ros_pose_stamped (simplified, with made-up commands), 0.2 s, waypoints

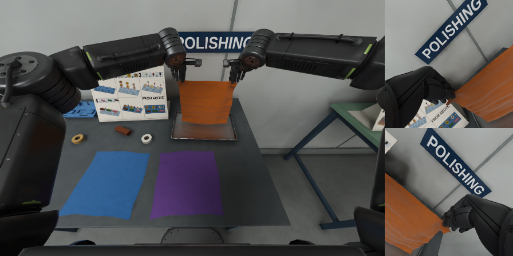R 651 -173 292, 17 -1 -98, 98 -4 17, 0, tips 12 37 105, 21 41 105, 2 40 106, -10 38 102, -24 40 92. L 659 40 293, 17 0 -98, -98 4 -17, 0, tips 12 -36 105, 17 -45 106, 3 -41 106, -11 -38 102, -24 -40 91. Base. Head 0 48. Camera 134 -1 565, 67 0 -75, 0 -100 0
right_pose: {position: {x: 0.6506, y: -0.1730, z: 0.2916}, orientation: {x: 0.719, y: 0.689, z: 0.061, w: 0.063}}
right_gripper: {position: 0.0000}
right_thumb: {thumb_x: 0.0120, thumb_y: 0.0366, thumb_z: 0.1054}
right_index: {index_x: 0.0205, index_y: 0.0412, index_z: 0.1053}
right_middle: {middle_x: 0.0023, middle_y: 0.0400, middle_z: 0.1062}
right_ring: {ring_x: -0.0104, ring_y: 0.0383, ring_z: 0.1017}
right_little: {little_x: -0.0235, little_y: 0.0397, little_z: 0.0917}
left_pose: {position: {x: 0.6592, y: 0.0402, z: 0.2927}, orientation: {x: -0.691, y: 0.718, z: -0.062, w: 0.061}}
left_gripper: {position: 0.0000}
left_thumb: {thumb_x: 0.0120, thumb_y: -0.0364, thumb_z: 0.1054}
left_index: {index_x: 0.0165, index_y: -0.0450, index_z: 0.1062}
left_middle: {middle_x: 0.0031, middle_y: -0.0413, middle_z: 0.1062}
left_ring: {ring_x: -0.0107, ring_y: -0.0378, ring_z: 0.1023}
left_little: {little_x: -0.0236, little_y: -0.0405, little_z: 0.0913}
base: {forward: 0.0000, left: 0.0000, turn_left: 0.000}
head: {pan: -0.001, tilt: 0.838}

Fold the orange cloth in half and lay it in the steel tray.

right_pose: {position: {x: 0.6373, y: -0.1719, z: 0.2917}, orientation: {x: 0.719, y: 0.689, z: 0.061, w: 0.063}}
right_gripper: {position: 0.0004}
right_thumb: {thumb_x: 0.0140, thumb_y: 0.0525, thumb_z: 0.0994}
right_index: {index_x: 0.0170, index_y: 0.0316, index_z: 0.1017}
right_middle: {middle_x: 0.0036, middle_y: 0.0350, middle_z: 0.1038}
right_ring: {ring_x: -0.0104, ring_y: 0.0386, ring_z: 0.1021}
right_little: {little_x: -0.0234, little_y: 0.0404, little_z: 0.0917}
left_pose: {position: {x: 0.6455, y: 0.0411, z: 0.2917}, orientation: {x: -0.691, y: 0.718, z: -0.062, w: 0.062}}
left_gripper: {position: 0.0004}
left_thumb: {thumb_x: 0.0142, thumb_y: -0.0534, thumb_z: 0.0994}
left_index: {index_x: 0.0166, index_y: -0.0333, index_z: 0.1016}
left_middle: {middle_x: 0.0041, middle_y: -0.0367, middle_z: 0.1031}
left_ring: {ring_x: -0.0107, ring_y: -0.0377, ring_z: 0.1023}
left_little: {little_x: -0.0234, little_y: -0.0404, little_z: 0.0913}
base: {forward: 0.0000, left: -0.0001, turn_left: 0.000}
